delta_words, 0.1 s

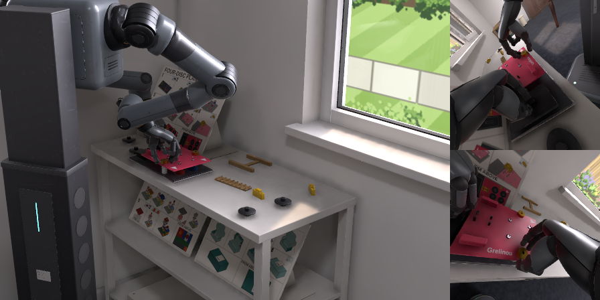R -204 785 2066, 1 100 0, 97 -1 26, 31, tips 16 23 124, 26 70 125, 6 70 125, -13 40 66. L -260 802 2238, 0 100 0, -63 1 77, 9, tips 17 -33 123, 24 -57 125, 6 -58 125, -14 -43 56. Base. Camera 849, 0 34 94, 100 0 0

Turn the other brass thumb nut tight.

R right 1 away 1 ccw 23 tipleft 1 open 1t501500499i500499500m500500500r500500500 L left 1 down 4 away 1 tipaway 0 close 9t503482494i500510497m500509496r500500500
